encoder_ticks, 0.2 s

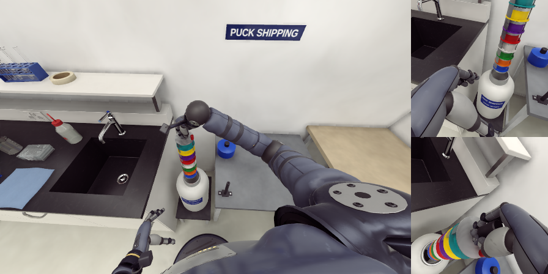R joints 46 26 -46 116 30 -96 43, 529 -87 843, -1 0 -100, 98 20 -1, 0, tips 16 46 121, 26 54 124, 5 49 122, -10 42 56, -22 42 51. L joints -44 25 -21 134 -1 -33 59, 265 80 671, 11 -63 -77, -98 -18 0, 96, tips 15 12 123, 21 -106 124, 4 -106 125, -13 -107 122, -28 -104 102. Torso joints 888. Base. Head -21 49. Camera 128 -29 1297, 61 -24 -76, -36 -93 0
2569,2348,1525,3364,2389,951,2542,0,16,46,121,26,54,124,5,49,122,-10,42,56,-22,42,51,1550,2338,1805,3576,2032,1673,2715,96,15,12,123,21,-106,124,4,-106,125,-13,-107,122,-28,-104,102,888,0,0,2048,1808,2604

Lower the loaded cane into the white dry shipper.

2578,2346,1531,3383,2391,933,2550,0,22,85,92,18,31,112,4,32,111,-10,42,57,-22,42,51,1542,2338,1807,3577,2028,1681,2715,96,15,12,123,21,-106,124,4,-106,125,-13,-107,122,-28,-104,102,889,0,0,2048,1808,2604
